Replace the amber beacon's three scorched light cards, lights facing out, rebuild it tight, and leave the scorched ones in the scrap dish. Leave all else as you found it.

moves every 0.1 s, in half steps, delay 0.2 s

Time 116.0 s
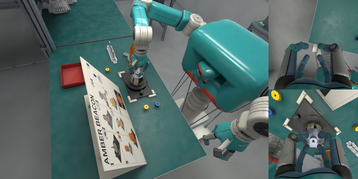C554 R519637379501600500472500596036t500475623i525500623m500525623r475500623e521585451 L582618283500600500402500519036t500525623i525500623m500475623r475500623e641583246

R502506500
R502496502
hold
hold
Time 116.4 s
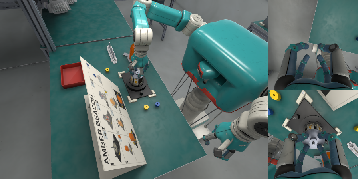C554 R519638379500600500473500596036t500476623i525500623m500525623r476500623e521586451 L582618283500600500402500519036t500525623i525500623m500475623r475500623e641583246

R502498500
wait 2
Rt500508500i492500500m500493500r507500500
Rt500512500i488500500m500488500r511500500
Rt500507500i493500500m500493500r507500500
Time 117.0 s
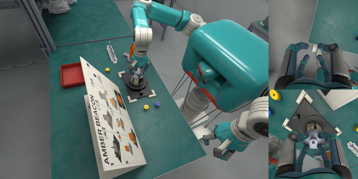C554 R519638379500600500473500596034t500477623i524500623m500524623r476500623e521586451 L582618283500600500402500519036t500525623i525500623m500475623r475500623e641583246

Rt500505498i492500497m500493498r507500498
Rt500507496i489500495m500489495r511500495
Ri489500494m500488494r511500494
R500490500t500505498i492500497m500491496r509500496
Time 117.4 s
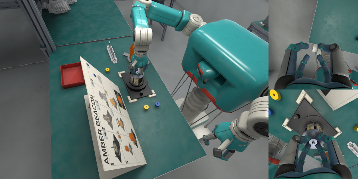C554 R519638379500600500473500596018t500485623i515500623m500517623r484500623e521586451 L582618283500600500402500519036t500525623i525500623m500475623r475500623e641583246

R502478500t500504498i495500497m500493496r506500497
R502468502i495500498m500493497
R502464502
R504460496
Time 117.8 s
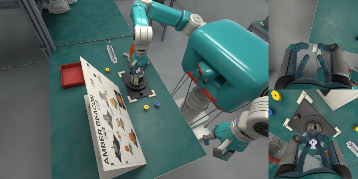C554 R519635379500600500472500596018t500485622i515500622m500516623r484500622e521584451 L582618283500600500402500519036t500525623i525500623m500475623r475500623e641583246

R508458488
R515466469
R528482443
R539496419
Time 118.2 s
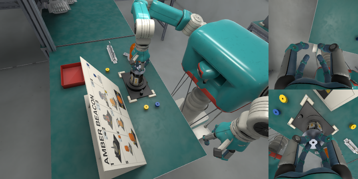C554 R520627375501600500472500596018t500485622i515500623m500516623r484500622e522581447 L582618283500600500402500519036t500525623i525500623m500475623r475500623e641583246

R546502398
R552502388
R554502384498500502500
R554504386
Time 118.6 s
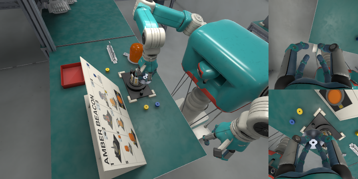C554 R529627355501600501472500596018t500485622i515500623m500516623r484500622e524580426 L582618283500600500402500519036t500525623i525500623m500475623r475500623e641583246

R554508388t500505498i492500497m500491496r508500497
R548520398t500506497i491500496m500490495r509500496
R537542423m500489495r510500496
R524566449r510500495
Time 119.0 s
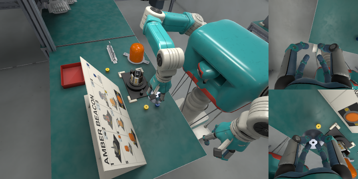C554 R540630331500600500472500596017t500485622i515500623m500516623r484500622e534582403 L582618283500600500402500519036t500525623i525500623m500475623r475500623e641583246

R511590476
R504594492t500505498i493500496m499492496r508500496
R502582500i492500496m499491496
R502562500r509500496
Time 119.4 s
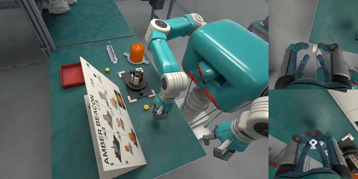C554 R543648324500600500472500596017t500485622i515500623m500516622r484500622e537592396 L582618283500600500402500519036t500525623i525500623m500475623r475500623e641583246

R502540500t500506497m499491496
R500522502m499491496
Rm499491496
R502500502
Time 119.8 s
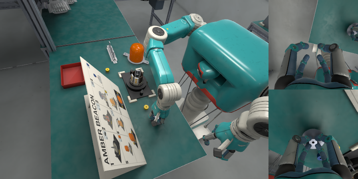C554 R543659324500600500472500596017t500485622i515500622m500516622r484500622e536597395 L582618283500600500402500519036t500525623i525500623m500475623r475500623e641583246

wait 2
R502498500
R502502500
R500508500
R500510502
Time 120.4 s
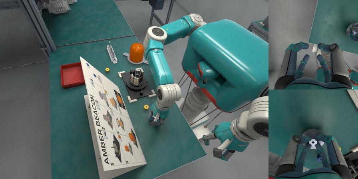C554 R544659324500600500472500596017t500486622i515500622m500516622r484500622e536598395 L582618283500600500402500519036t500525623i525500623m500475623r475500623e641583246

R502506502
R502496500i491499496m499490495
hold
hold
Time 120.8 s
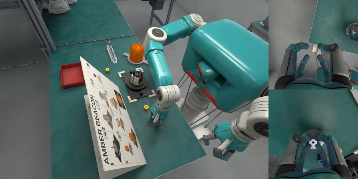C554 R543661324500600500472500596017t500486622i515500622m500516622r484500622e536599395 L582618283500600500402500519036t500525623i525500623m500475623r475500623e641583246

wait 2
R500498502
Rt500505498i493499497m499492497r508499497
Rt500502499i497500499m500497499r503500499
Rt500499500i501500500m500501500r499500500
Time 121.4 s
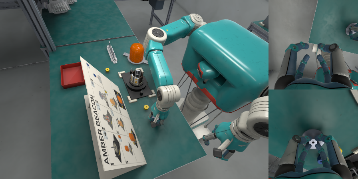C554 R543661324500600500472500596017t500485622i515500622m500516623r484500622e536599395 L582618283500600500402500519036t500525623i525500623m500475623r475500623e641583246

Rt500498500i502500500m500502500r498500500
Rt500497500i503500500m500503500r497500500
Rt500496500i504500500m500504500r496500500
Rt500492500i507500500m500507500r492500500
Rt500491500
Rt500492501i505500501r493500501
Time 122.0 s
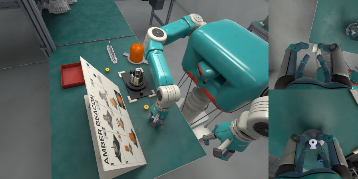C554 R543661324500600500472500596026t500480622i519500622m500520622r480500622e536599395 L582618283500600500402500519036t500525623i525500623m500475623r475500623e641583246

Rt500494501m500503501r495500501
R502496500t500498501i502500501m500501501r498500501
R502482500t500502499i497500499m500496499r503500499
R502464500t500507498i492500497m500491497r509500497
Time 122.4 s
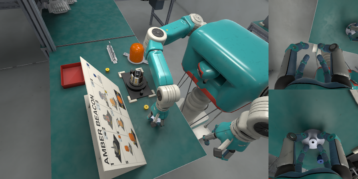C554 R543660324500600500472500596039t500473623i523500623m500525623r474500623e536599395 L582618283500600500402500519036t500525623i525500623m500475623r475500623e641583246

R502456502t500509497i489500495m500488495r512500496
R502458502t500500501i504500501m500504501r498500501
R502472500
hold
